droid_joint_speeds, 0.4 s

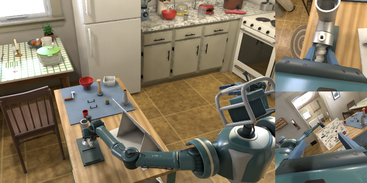R joints 39 37 8 122 -69 77 0, 386 -159 411, 24 97 -7, 93 -25 -28, 110. L joints 71 62 -61 49 -107 59 -18, 600 626 123, 52 18 -83, -1 -98 -22, 36. Torso joints 357. Base. Camera -642 797 1248, 78 -31 -54, -37 -93 0

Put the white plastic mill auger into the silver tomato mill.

[0.00, 0.00, -0.01, 0.00, 0.00, 0.00, 0.00, 0.00, 0.01, -0.02, -0.01, -0.03, -0.01, 0.00, -0.02, 0.50, 0.000, 0.000, 0.000, 0.000]
